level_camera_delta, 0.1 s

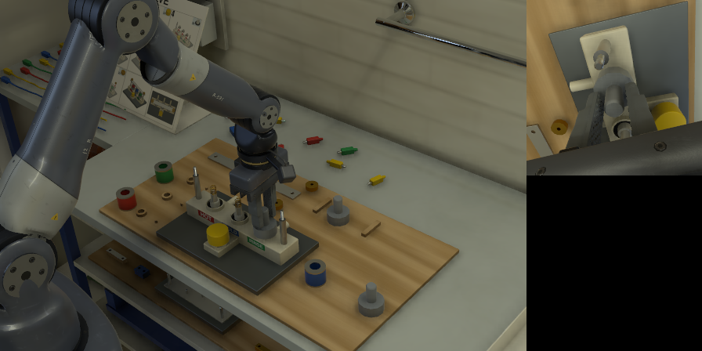R -64 911 1175, 0 100 1, -62 1 -79, 26. Base. Camera 1768, -4 57 82, 100 7 0

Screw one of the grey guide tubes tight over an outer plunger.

R500500500500448499500 B500500500
